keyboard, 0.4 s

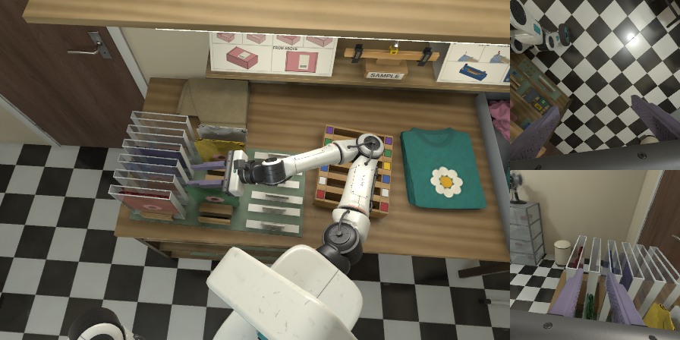R -192 951 383, -92 37 10, 11 0 99, 42. L -451 921 -276, -2 100 10, -62 6 -78, 128. Base. Camera 1253, 0 92 39, 100 1 0

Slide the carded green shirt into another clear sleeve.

R> d31 f44 s2
